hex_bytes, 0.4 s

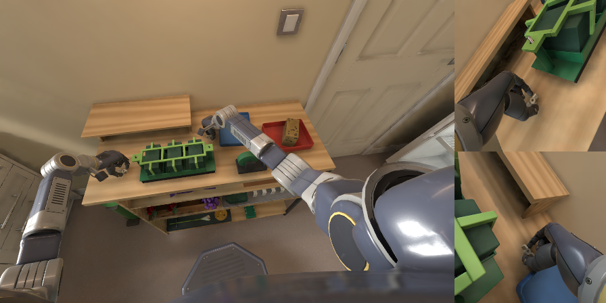R -81 679 546, 0 100 0, -62 0 79, 9, tips 15 29 124, 16 63 126, 6 44 75, -10 40 66, -21 39 60. L -436 679 360, 0 100 0, -37 0 -93, 13, tips 15 -27 124, 15 -66 125, 7 -43 75, -10 -40 66, -22 -39 60. Base. Head -16 56. Camera 694, 0 83 56, 100 0 0

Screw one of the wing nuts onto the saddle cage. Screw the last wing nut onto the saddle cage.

800800800800800800FEB7FA82F8008077BD802800800800800800800800800800803805803800800800F1A7FB7DF80180183E802800800800800800800800800800800800800800800
